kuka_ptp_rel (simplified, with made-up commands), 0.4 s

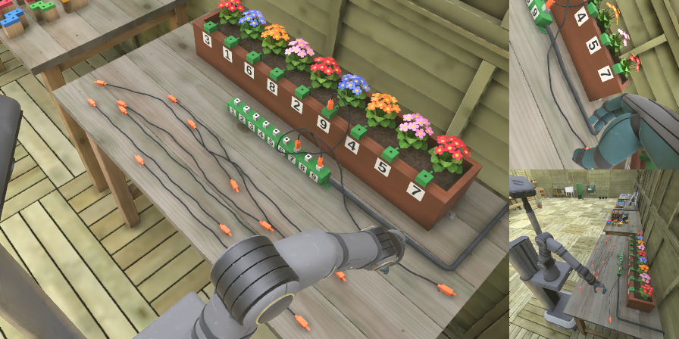R joints 11 17 2 117 15 8 -42, 524 -59 134, 6 -24 -97, 97 25 0, 39, tips 13 13 104, 18 65 105, 3 65 105. Torso joints 565. Base. Camera 7 -191 1035, 41 45 -79, 74 -67 0

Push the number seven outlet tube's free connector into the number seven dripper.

PTP_REL {A1 -0.27, A2 0.05, A3 -0.20, A4 -0.05, A5 -0.11, A6 0.00, A7 0.18}
SET_base({forward -1.6, left -45.2, turn_left -0.03})
